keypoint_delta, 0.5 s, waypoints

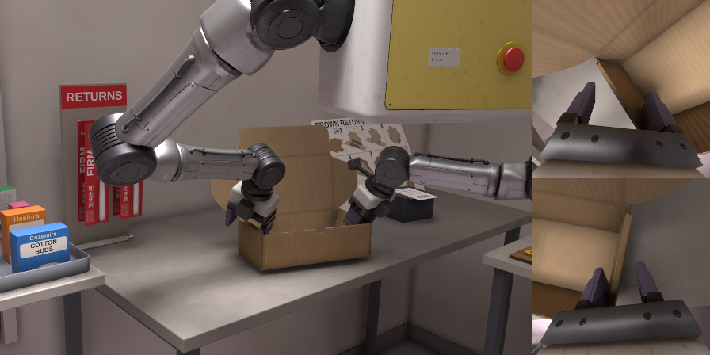R 236 416 1352, -33 87 38, 74 -2 68, 45. L -28 413 1268, -18 90 39, 86 34 -38, 74. Base. Camera 496, 1 23 97, 100 -4 0

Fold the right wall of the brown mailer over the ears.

R506520488504500502497500496 L503521486503501497496497501 B500500500
